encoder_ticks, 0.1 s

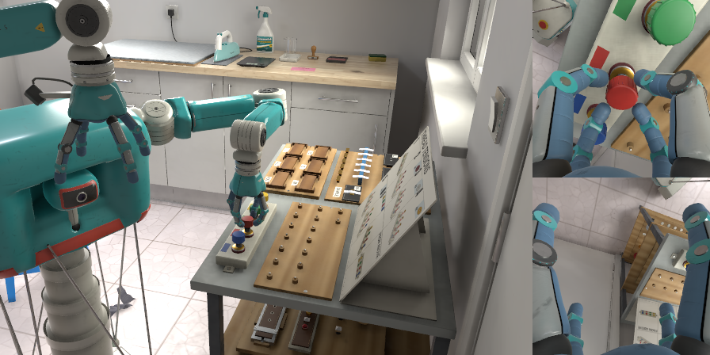R joints 142 42 -101 71 139 -99 -36, 438 -88 1156, 0 0 -100, 0 100 0, 126, tips 0 -73 123, 72 0 123, 0 72 123, -72 0 123. L joints 69 79 -53 127 -83 92 165, 373 297 870, -1 -1 -100, -18 98 -1, 36, tips 0 25 123, 25 0 123, 0 -24 123, -25 0 123. Torso joints 319. Base. Camera 1072 -431 1450, -60 68 -42, 75 67 2
3667,2528,903,2857,3633,919,1644,126,0,-73,123,72,0,123,0,72,123,-72,0,123,2831,2949,1443,3497,1104,3099,3922,36,0,25,123,25,0,123,0,-24,123,-25,0,123,319,0,0,2048

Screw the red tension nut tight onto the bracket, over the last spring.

3667,2528,903,2857,3633,919,1644,126,0,-73,123,72,0,123,0,72,123,-72,0,123,2832,2947,1443,3493,1106,3102,3919,32,0,21,123,21,0,123,0,-21,123,-22,0,123,319,0,0,2048
